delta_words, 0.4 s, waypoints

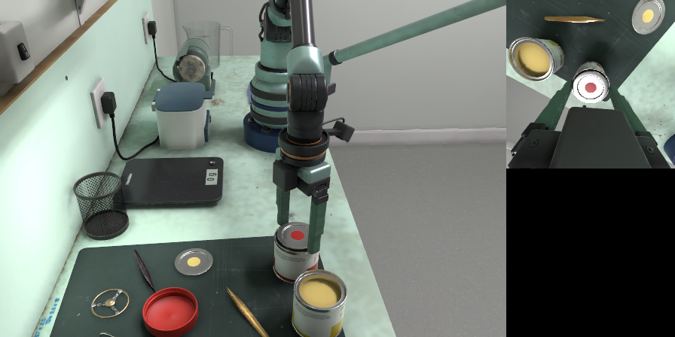R 69 459 538, 0 100 0, -53 0 85, 69. Camera 544, 0 54 84, 100 0 0

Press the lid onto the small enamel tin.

R right 0 tipaway 0 open 11
